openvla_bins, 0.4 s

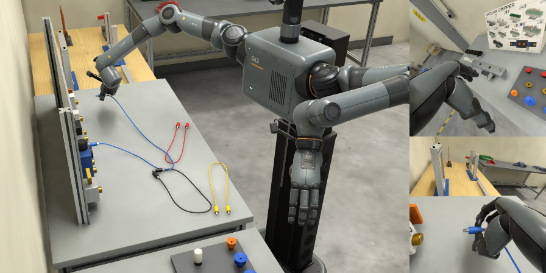R -453 -177 2105, -43 67 60, 23 -57 79, 1, tips 15 33 107, 25 55 108, 6 45 64, -14 43 56. L 227 165 1174, -1 84 54, 13 -54 83, 96, tips 17 13 122, 29 -106 123, 6 -107 125, -18 -107 121. Base. Camera 1075, 2 -84 -54

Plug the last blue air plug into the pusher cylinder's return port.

89 145 132 132 105 113 0 128 128 128 128 128 128 128 128 128 128 128 128 128 128 128 128 128 128 255 128 128 128 128 128 128 128 128 128 128 128 128 128 128 128
